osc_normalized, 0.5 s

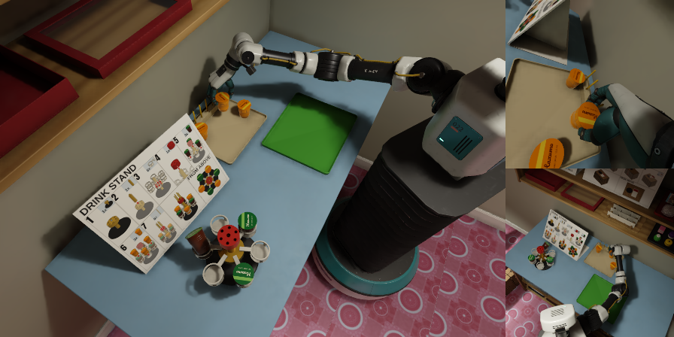R 487 -658 914, 0 -1 -100, 100 -4 0, 45, tips 15 16 124, 24 76 125, 6 76 125, -10 40 59, -21 40 53. Base. Camera 807 144 1745, -27 -46 -84, -87 49 0

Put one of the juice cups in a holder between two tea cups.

[0.220, 0.577, 0.326, 0.000, 0.000, 0.000, 0.37, 0.000, 0.000, 0.000, 0.000, 0.000, 0.000, 0.000, 0.000, 0.000, 0.000, 0.000, 0.000, 0.000, 0.000, 0.000, 0.000, 0.000, 0.000]
